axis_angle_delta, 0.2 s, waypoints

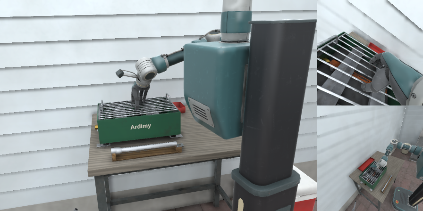R 560 117 914, 6 11 -99, 98 -19 4, 69, tips 16 6 125, 21 90 125, 4 90 125, -13 90 122, -27 86 109. Base. Camera -483 444 1284, 87 -37 -32, -40 -92 -3

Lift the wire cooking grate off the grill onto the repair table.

position: 0.1 -0.1 2.4; rotation: 0.09 -0.35 -0.93 0.1; gripper: 5.4; thumb: 0.1 4.2 -0.9; index: 0.0 -2.3 -0.2; middle: 0.0 -1.4 -0.2; ring: 0.0 -0.7 0.0
base: 0.0 0.0 0.0
